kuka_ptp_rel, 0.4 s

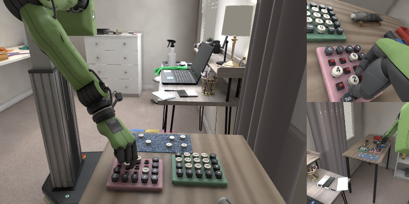R joints -58 85 88 -25 131, 299 -619 40, 9 2 -100, 61 -79 4, 14, tips 15 26 124, 16 66 125, 7 44 69, -10 41 62. Torso joints 729. Base. Camera 336 -1141 434, 7 93 -37, 100 -7 1

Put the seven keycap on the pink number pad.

PTP_REL {A1 -2.96, A2 4.73, A3 7.09, A4 -15.64, A5 -1.23}
GRIP(16.8)
SET_thumb({thumb_x -0.2, thumb_y -1.1, thumb_z -0.3})
SET_index({index_x -1.0, index_y 1.2, index_z 0.0})
SET_middle({middle_x 0.0, middle_y -0.7, middle_z 2.7})
SET_ring({ring_x 0.0, ring_y 0.0, ring_z 2.4})
